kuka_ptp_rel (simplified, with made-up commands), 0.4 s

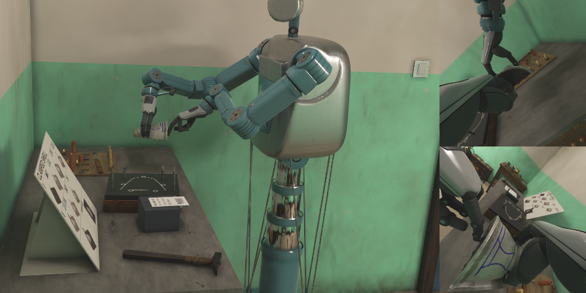R joints 48 23 -31 75 67 -82 -50, 538 -161 1006, 2 0 -100, 29 96 0, 62, tips 3 12 123, 20 88 126, 2 90 126. L joints 46 -12 -79 88 -6 -98 82, 404 -141 988, 17 -4 -98, -98 -5 -17, 0, tips 33 -78 95, 28 -105 123, 5 -40 64. Torso joints 423. Base. Camera 759 1998 1535, -22 -94 -26, -97 21 6

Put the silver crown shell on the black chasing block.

R: PTP_REL {A1 0.57, A2 -0.63, A3 -0.35, A4 -1.15, A5 -0.29, A6 0.12, A7 -0.19}
R: GRIP(47.5)
L: PTP_REL {A1 0.04, A2 0.53, A3 0.32, A4 0.19, A5 0.28, A6 0.42, A7 -0.13}
L: SET_index({index_x 0.1, index_y -1.6, index_z -1.9})
SET_base({forward 16.7, left 20.4, turn_left -0.01})
